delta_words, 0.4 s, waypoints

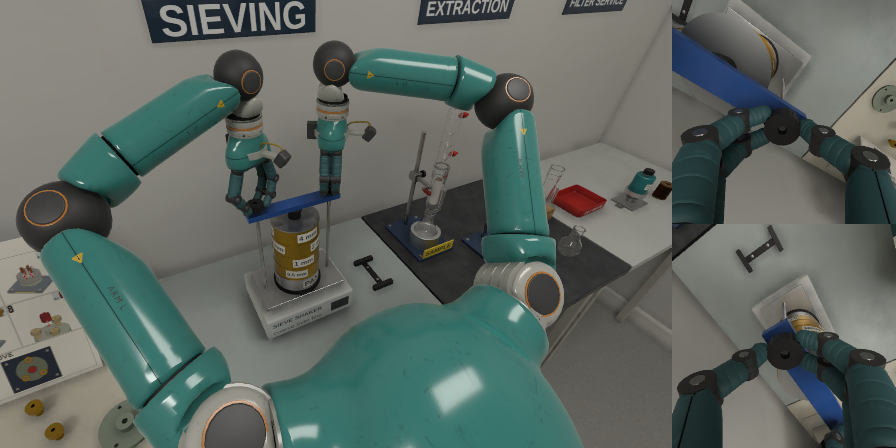R 1 402 633, -1 100 -1, 1 -1 -100, 23, tips 0 -21 145, 12 18 146, -12 19 146. L -141 403 554, -1 100 0, -50 0 -87, 22, tips 0 20 145, 12 -19 147, -12 -19 146. Base. Camera 729, 2 63 78, 100 -4 0

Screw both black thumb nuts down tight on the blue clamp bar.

R up 1 cw 1 open 5t500497500i500503500m500503500 L right 1 up 1 near 1 tipaway 0 open 5t500503500i500497500m500497500 B500500500
